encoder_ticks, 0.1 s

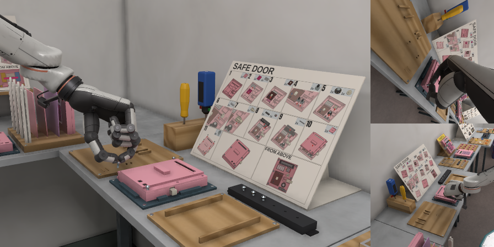R joints 32 -3 125 -73 56 36, 363 -382 45, -45 -28 -85, 54 -84 -1, 0, tips 24 55 154, 27 77 157, 9 62 97, -14 58 86, -31 57 78. Torso joints 285. Base. Camera -509 -517 362, 97 -2 -25, -2 -100 1
2414,2013,3468,1213,2688,2462,0,24,55,154,27,77,157,9,62,97,-14,58,86,-31,57,78,285,0,0,2048

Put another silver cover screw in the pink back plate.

2418,2005,3480,1206,2669,2487,0,25,57,153,26,75,156,9,62,97,-14,58,86,-30,57,78,285,0,0,2048
